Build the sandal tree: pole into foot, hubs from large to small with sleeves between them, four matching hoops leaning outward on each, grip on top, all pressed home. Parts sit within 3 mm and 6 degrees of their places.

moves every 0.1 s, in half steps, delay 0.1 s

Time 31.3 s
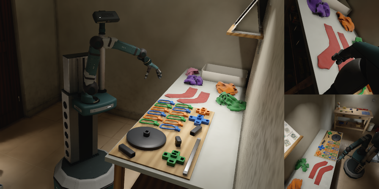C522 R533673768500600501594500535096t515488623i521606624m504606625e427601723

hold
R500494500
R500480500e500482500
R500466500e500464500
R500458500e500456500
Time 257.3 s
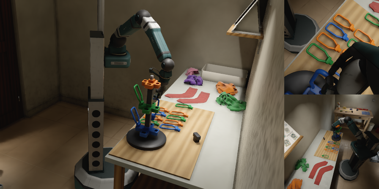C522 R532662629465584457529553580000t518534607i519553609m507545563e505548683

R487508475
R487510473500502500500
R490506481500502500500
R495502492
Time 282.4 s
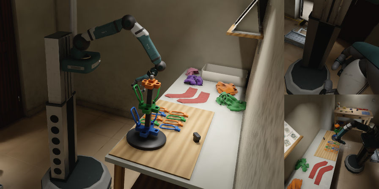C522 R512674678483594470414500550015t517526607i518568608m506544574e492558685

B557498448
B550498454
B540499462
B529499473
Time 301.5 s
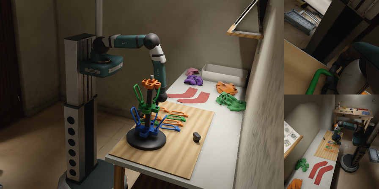C522 R514715654495599490411500546000t518535606i519555608m507544570e520578658

R496468500491500475500m500500497
R498452500488500461500
R504440498482500450500m500500497
R511436495480500444500
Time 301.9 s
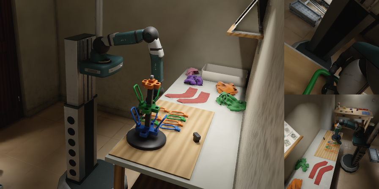C522 R515707654517597482414524545000t518535607i519555608m507544566e514560660

R521438490479500440500
R531444487479500440500
R536450484482502446500
R537458486486502461500
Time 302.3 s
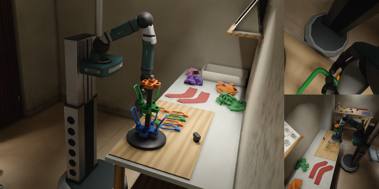C522 R522694651556577469434564538000t518535607i519555608m507544565e506546662

R533468486492500479500
R521484492497500490500
R508496497
hold
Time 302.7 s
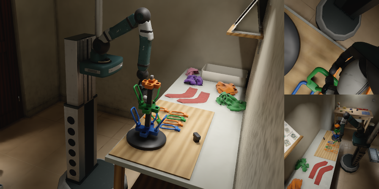C522 R528688649567566465444575535000t518535607i519555608m507544565e504543663

hold
R502500500505508508500t501506497i501495498m500501500
R504498500507516513500t500507496i501494497m500501499
R504498500508510517500t500508496
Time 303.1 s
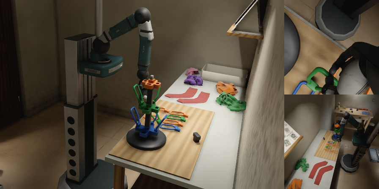C522 R528688649563569463443572539000t518535607i519555608m507544564e504543663

R502500498506500517500i501493497
R502500498506498517500t501508496m500500499
R502496498506498515500
R504482498503500510500
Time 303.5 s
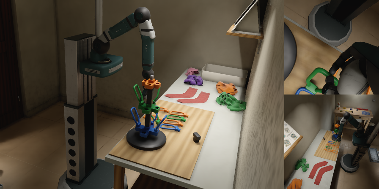C522 R528688649553578466435563543000t517535607i519555608m507545563e503542663

R508468497500508504500
R523456489500528498500
R540450480500548496500
R549448473500562496500
